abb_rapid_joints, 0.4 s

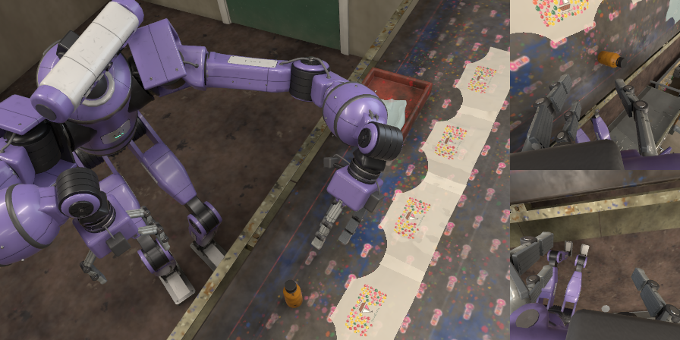R joints 128 83 -68 123 -69 97 -109, 481 -154 221, 0 0 -100, 0 -100 0, 128. L joints 87 67 -29 75 107 -93 38, 682 213 134, -3 -60 -80, 20 -79 58, 70. Torso joints 301. Camera 1105 -122 1086, -56 27 -78, 61 78 -17
T_ROB_R: MoveAbsJ [128.1,83.1,-68.2,123.2,-68.7,97.0,-108.5], vmax, fine, tool0;
T_ROB_R: g_MoveTo 127.9;
T_ROB_L: MoveAbsJ [87.1,67.5,-29.2,74.8,107.1,-93.3,37.7], vmax, fine, tool0;
T_ROB_L: g_MoveTo 69.8;
Set_torso [301.0];

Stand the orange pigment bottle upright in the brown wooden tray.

T_ROB_R: MoveAbsJ [128.1,83.1,-68.1,123.2,-68.6,97.0,-108.6], vmax, fine, tool0;
T_ROB_R: g_MoveTo 128.0;
T_ROB_L: MoveAbsJ [101.6,62.6,-46.5,75.3,104.1,-93.5,42.7], vmax, fine, tool0;
